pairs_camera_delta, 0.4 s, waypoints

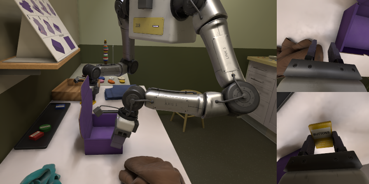R -280 50 1113, -17 92 35, 27 -30 91, 53. L -77 173 697, -37 89 27, -9 -32 94, 36. Base. Camera 507, 4 -94 -33

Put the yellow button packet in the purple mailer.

R: position x=+92 y=-11 z=-33 rotation rx=+0.6 ry=-5.6 rz=-2.8 grip=-2 | L: position x=+0 y=+0 z=+0 | base forward=+0 left=+0 turn_left=+0.0
